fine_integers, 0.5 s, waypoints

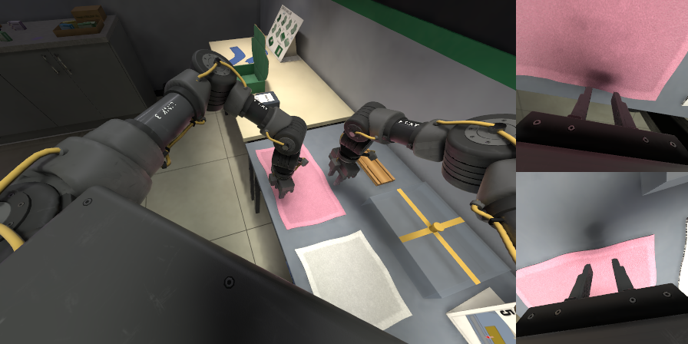R 608 -72 84, -1 0 -100, -78 -63 1, 36. L 476 105 60, 0 0 -100, -77 -64 0, 36. Base. Head 25 54. Camera 117 32 683, 53 25 -81, 42 -91 0
60815,-7189,8430,28329,-13536,-120,3571,47586,10513,6030,28433,-13299,11,3597,0,0,0,4356,9461

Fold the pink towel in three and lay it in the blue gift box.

61553,-6259,6076,28468,-13345,14,3571,47605,10478,6098,28515,-13155,18,3597,1,0,-3,4352,9461
